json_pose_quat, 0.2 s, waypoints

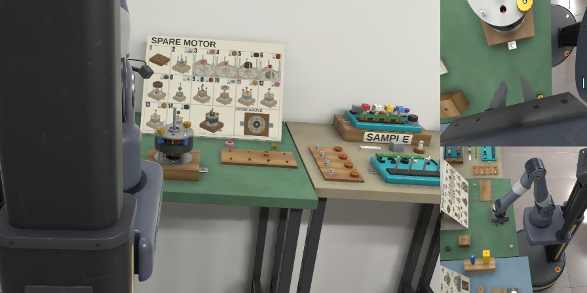R 349 26 108, 0 0 -100, -100 -5 0, 31. Base. Camera -681 -148 491, 92 -8 -38, -6 -100 7
{"arm": {"position": [0.349, 0.026, 0.108], "rotation": [0.003, 0.726, -0.688, 0.000], "gripper": 0.031}, "base": [0.000, 0.000, 0.000]}

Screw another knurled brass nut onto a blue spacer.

{"arm": {"position": [0.333, 0.066, 0.093], "rotation": [-0.001, 0.846, -0.533, -0.001]}}
